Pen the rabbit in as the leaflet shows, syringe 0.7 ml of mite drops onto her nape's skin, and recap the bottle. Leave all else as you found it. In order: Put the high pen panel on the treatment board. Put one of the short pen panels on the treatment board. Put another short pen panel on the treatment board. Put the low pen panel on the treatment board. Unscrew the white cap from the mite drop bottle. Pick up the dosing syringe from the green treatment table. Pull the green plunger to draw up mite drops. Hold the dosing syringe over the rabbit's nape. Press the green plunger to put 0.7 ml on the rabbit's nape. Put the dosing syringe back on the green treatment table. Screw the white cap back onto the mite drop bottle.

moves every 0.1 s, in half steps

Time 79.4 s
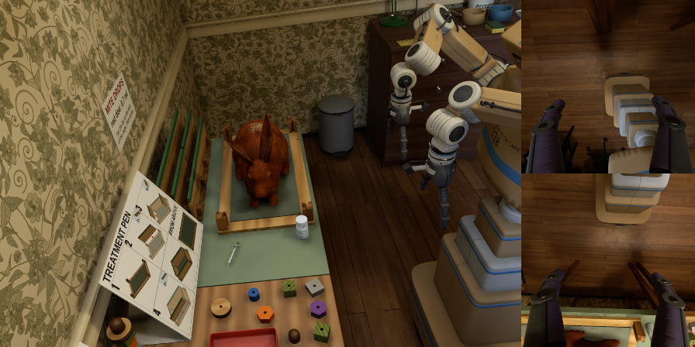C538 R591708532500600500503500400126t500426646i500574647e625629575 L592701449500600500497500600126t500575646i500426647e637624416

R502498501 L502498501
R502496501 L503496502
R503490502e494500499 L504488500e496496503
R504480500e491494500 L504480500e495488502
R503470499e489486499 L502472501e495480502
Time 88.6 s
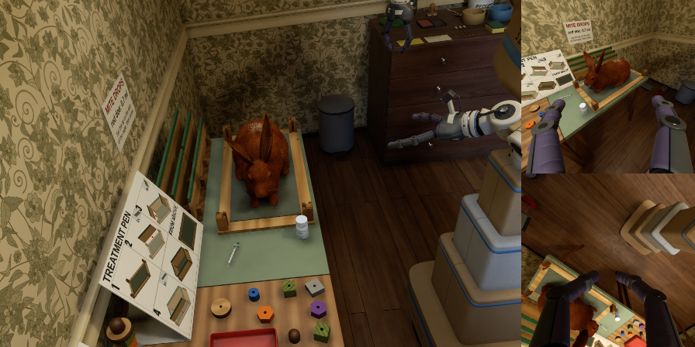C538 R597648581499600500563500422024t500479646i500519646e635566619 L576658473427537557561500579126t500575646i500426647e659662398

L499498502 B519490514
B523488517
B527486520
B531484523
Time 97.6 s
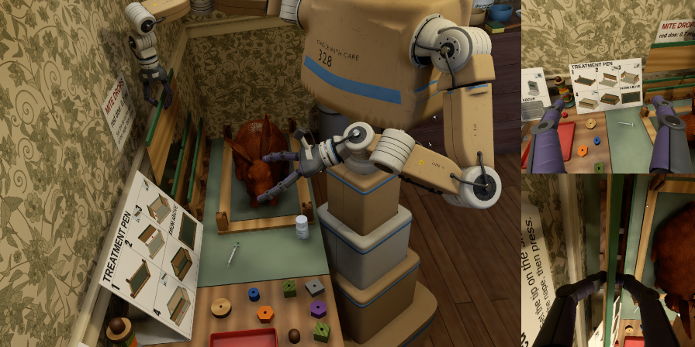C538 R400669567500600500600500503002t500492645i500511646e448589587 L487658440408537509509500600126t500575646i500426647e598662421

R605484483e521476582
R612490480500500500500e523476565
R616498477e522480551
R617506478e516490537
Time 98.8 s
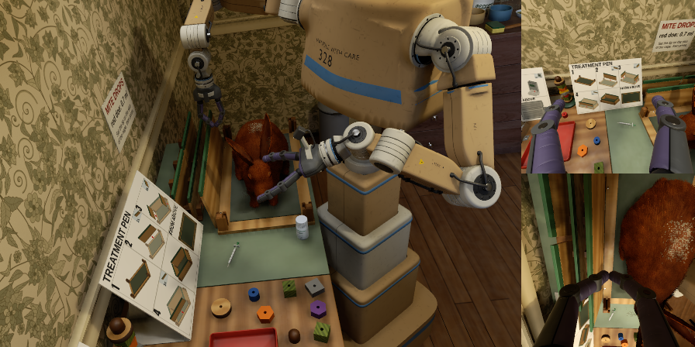C538 R440688561500600500600500503000t500494647i500508647e452593606 L487658440408537509509500600126t500575646i500426647e598662421

Rt500515492i500478488
Rt500508496i500487494
R503498499t500503499i500494498
Rt500502499i500495498
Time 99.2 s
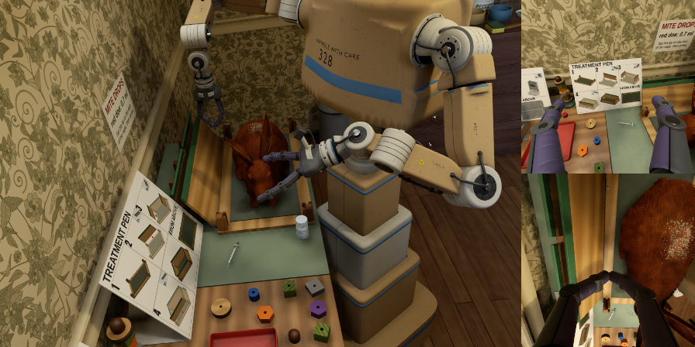C538 R440688561500600500600500503000t500495646i500507647e452593606 L487658440408537509509500600126t500575646i500426647e598662421

R497502501501500503500t500501499i500497498
R481512501500500509500t500491500i500507500e497514494
R465522501500500516500t500477501i500521501e495524493
R456528501499500518500t500473500i500526500e495526497
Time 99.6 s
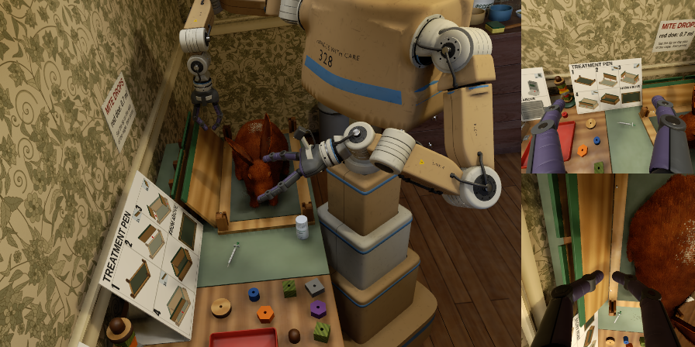C538 R435692561493600500600507503022t500480647i500518647e452596606 L487658440408537509509500600126t500575646i500426647e598662420

R454528500498500520500e496526495
R456528501498500520500e496528495
R461530501501500519500i500504500
R464528498499500513500
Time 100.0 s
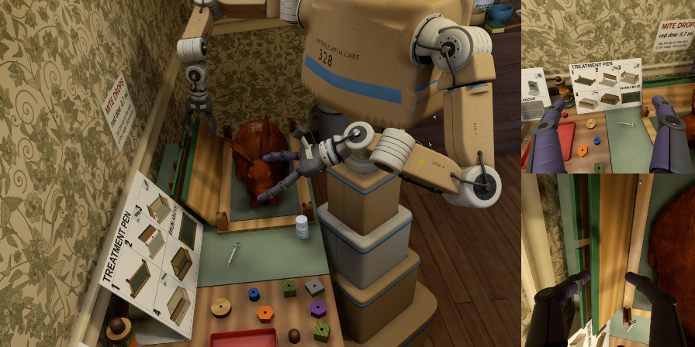C538 R425699561481598500598519503051t500466646i500533647e451601605 L487658440408537509509500600126t500575646i500426647e598662421

R470528500499500511500t500501500
R477526501i500499500
R481524501
R484526500
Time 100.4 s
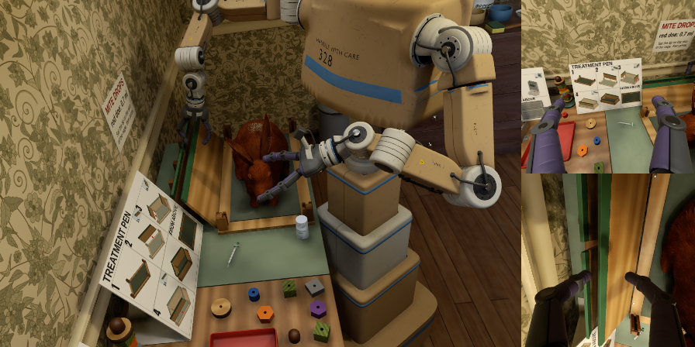C538 R420705561478598499598522502050t500467646i500533647e450604603 L487658440408537509509500600126t500575646i500426647e598662421

R487520499
R494510499
hold
hold
hold
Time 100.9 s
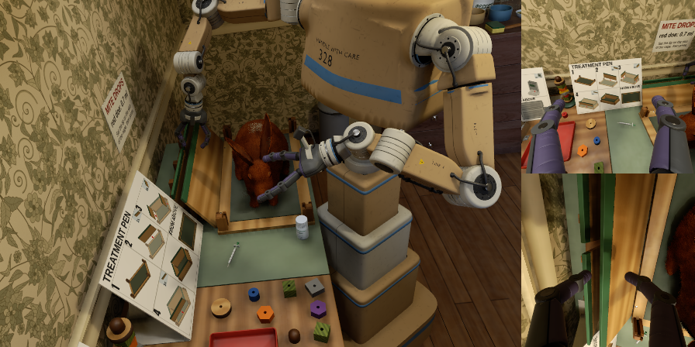C538 R418707561478597499597522502050t500467646i500533647e450606601 L487658440408537509509500600126t500575646i500426647e598662421

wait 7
R500496500
hold
hold
hold
R503498499
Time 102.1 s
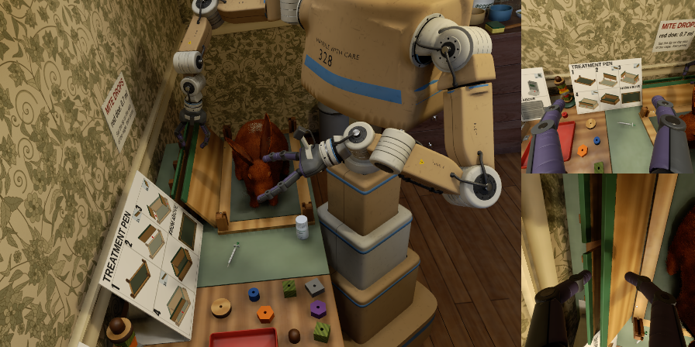C538 R418707561478597499597522502050t500467646i500533647e450606601 L487658440408537509509500600126t500575646i500426647e598662421

R502504501
R502508501
R502508501
R502506501
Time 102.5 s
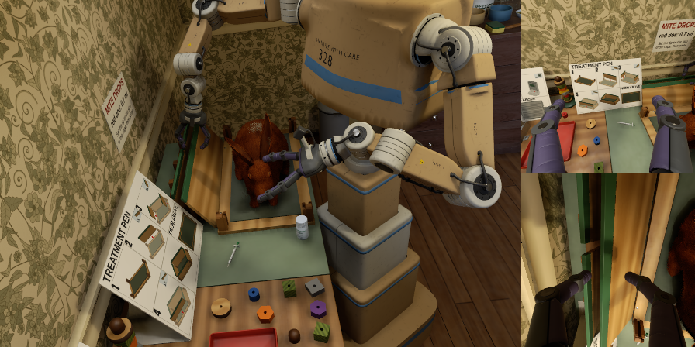C538 R417709561478597499597522502050t500467646i500533647e450607601 L487658440408537509509500600126t500575646i500426647e598662421

R502508501
R502508501
R500508500
R500506500
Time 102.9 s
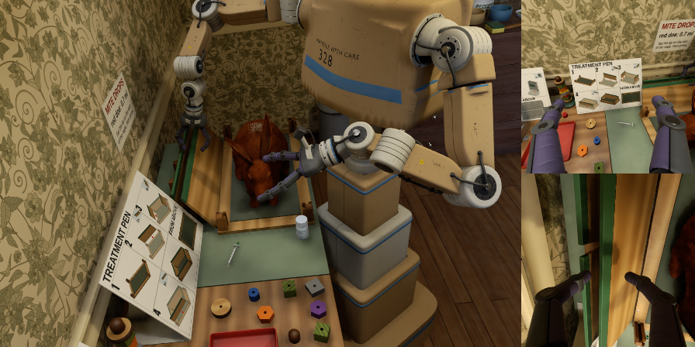C538 R417711561478597499597522502050t500467646i500533647e449608600 L487658440408537509509500600126t500575646i500426647e598662421

R502506501
R502508501
R503508499
R503508499
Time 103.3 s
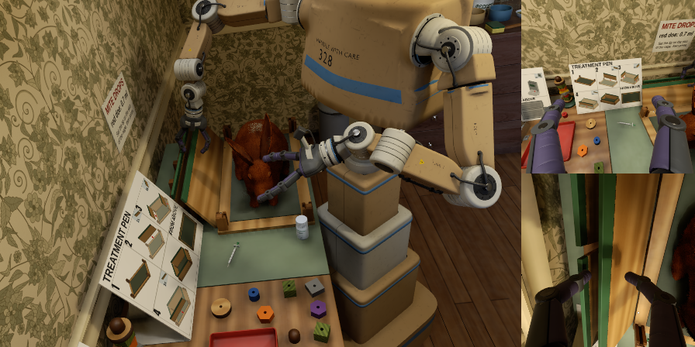C538 R417714561478597499597522502050t500467646i500533647e449609599 L487658440408537509509500600126t500575646i500426647e598662421

R503508499
R502508501
R503508499
R503506499
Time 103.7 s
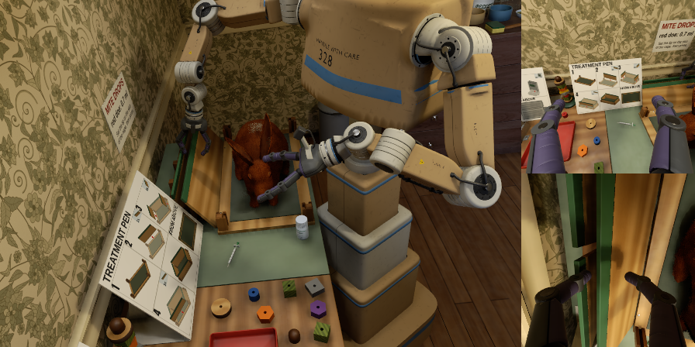C538 R417716561478597499597522502050t500467646i500533647e449610599 L487658440408537509509500600126t500575646i500426647e598662421

R504506500
R504508500
R506508501
R506508501
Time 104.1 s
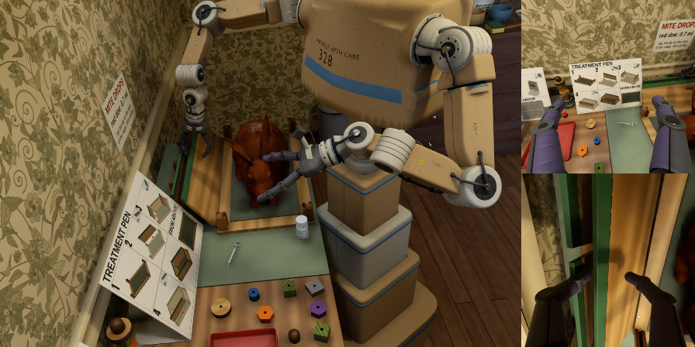C538 R417718561478597499597522502050t500467646i500533647e449612598 L487658440408537509509500600126t500575646i500426647e598662421

R504506500
R504506500
hold
hold
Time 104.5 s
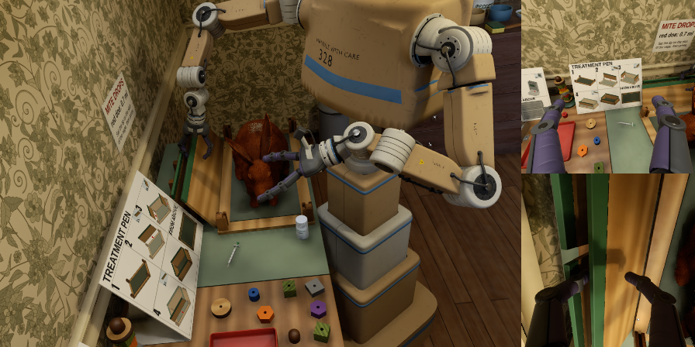C538 R417720561478597499597522502050t500467646i500533647e449613598 L487658440408537509509500600126t500575646i500426647e598662421

hold
R513494501501500498500t500505500i500495500
R523490499501500494500
R528488499501500489500t500505500i500495500
